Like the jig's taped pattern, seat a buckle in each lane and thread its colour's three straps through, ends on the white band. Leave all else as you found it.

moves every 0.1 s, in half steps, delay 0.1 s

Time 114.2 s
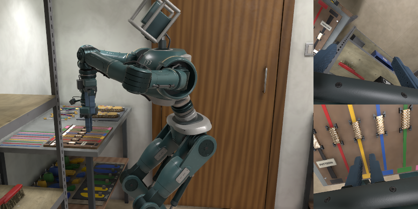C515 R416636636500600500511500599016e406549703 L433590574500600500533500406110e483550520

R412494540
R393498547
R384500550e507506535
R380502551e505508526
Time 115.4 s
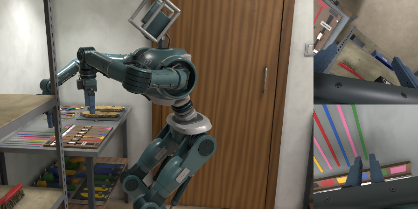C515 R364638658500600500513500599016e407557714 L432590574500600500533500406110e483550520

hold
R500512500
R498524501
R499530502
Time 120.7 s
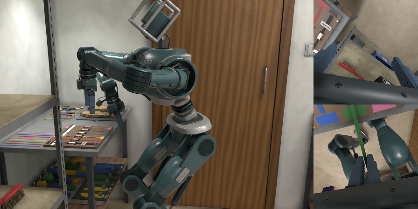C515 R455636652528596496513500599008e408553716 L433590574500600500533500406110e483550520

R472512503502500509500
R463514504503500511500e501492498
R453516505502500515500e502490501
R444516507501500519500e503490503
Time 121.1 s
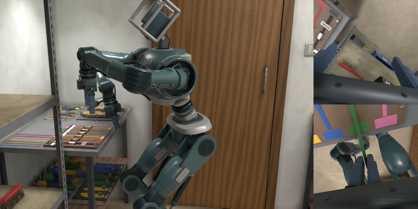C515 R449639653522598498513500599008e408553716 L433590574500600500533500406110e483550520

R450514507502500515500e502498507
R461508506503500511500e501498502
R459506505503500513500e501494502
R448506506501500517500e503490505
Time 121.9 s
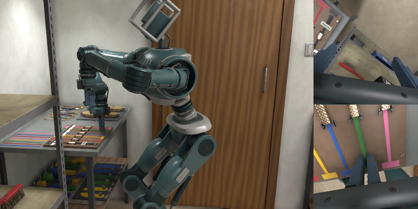C515 R429642655501600500513500599008e409551719 L433590574500600500533500406110e483550520

hold
hold
R500500500500500500508
hold
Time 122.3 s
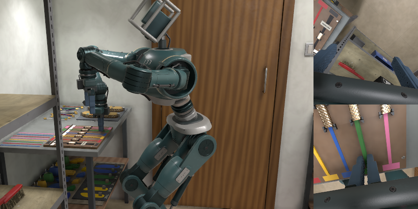C515 R428642655500600500513500599008e409552719 L432590574500600500533500406110e483550520

R500500500
hold
R498498501
R487490503
R474480503
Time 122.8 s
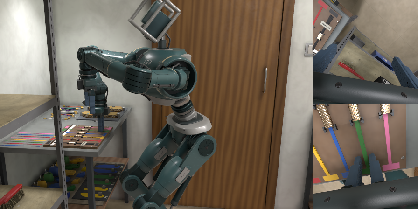C515 R428642656500600500512500599016e409552719 L433590574500600500533500406110e483550520

R466474501
R463474498
R462478495
R460484495
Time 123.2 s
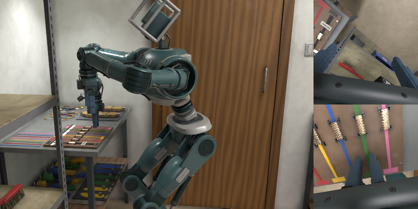C515 R421637655500600500513500599016e410549723 L433590574500600500533500406110e483550520

R437490497
R410494495e500496500
R387498495500498500500e496500491
R376500496e491506479
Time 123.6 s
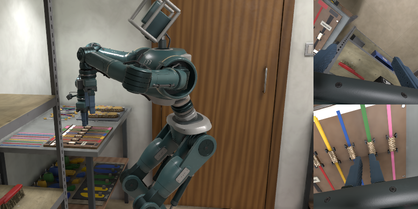C515 R406635654500600500512500599016e411548723 L432590574500600500533500406110e483550520

R372500497
R372502497
R380508497500498500500
R395516497
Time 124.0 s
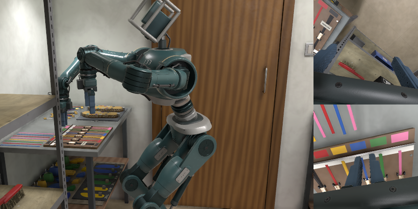C515 R379635653501600500512500599016e409551718 L433590574500600500533500406110e483550520

R422518497
R451518499
R475510499
R492504500
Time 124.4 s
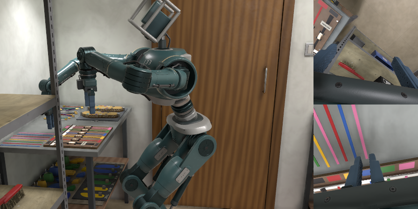C515 R364638653501600500511500599016e406556710 L432590574500600500533500406110e483550520

hold
hold
R500512500
R500524500
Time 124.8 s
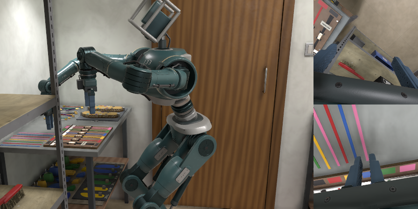C515 R364638653500600500511500599016e406557709 L433590574500600500533500406110e483550520

R500532500
R500530500
R500524500
R500518500
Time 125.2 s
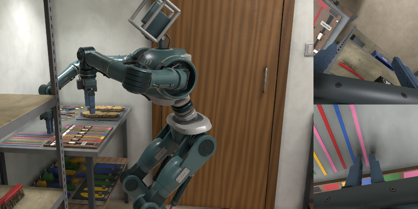C515 R364645653501600500511500599016e406560708 L432590574500600500533500406110e483550520

hold
hold
R500504500499500502492
hold
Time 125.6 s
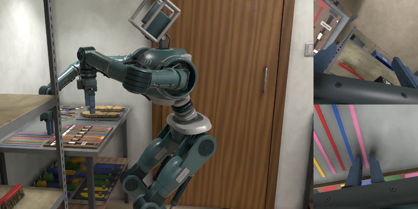C515 R364646653500600500511500599016e406561708 L433590574500600500533500406110e483550520

hold
hold
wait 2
R503488497
R509466496e502476509
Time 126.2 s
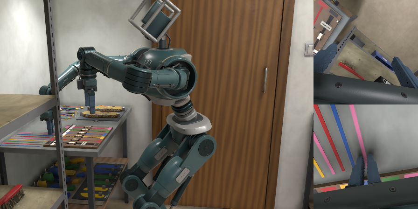C515 R364646653500600500511500599008e406560708 L433590574500600500533500406110e483550520

R517432499500500500500e506452516
R529408500e509446526
R549398495e515440533
R569398492
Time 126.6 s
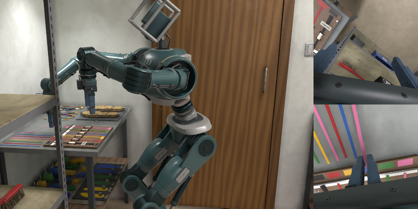C515 R367633653500600500511500599008e407552712 L433590574500600500533500406110e483550520

R583402494
R591410501499500496500
R604428513498500491500
R615450526499502489500e532474555
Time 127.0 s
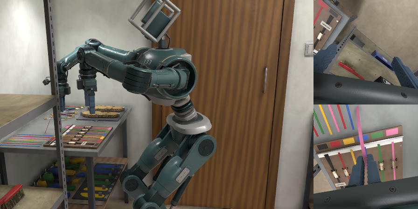C515 R384613652500600500511500599008e412541721 L433590574500600500533500406110e483550520

R620472538499502487500e535484560
R622488545500500485500e535498562
R622496547498500485500e535508562
R617498543498500485500
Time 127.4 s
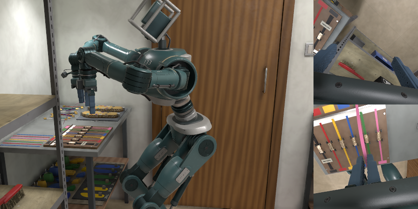C515 R408605659508600499511500599008e419538733 L433590574500600500533500406110e483550520

R597504532499500483500
R574512519499500483500
R548520507498502485500
R533524501500502485500
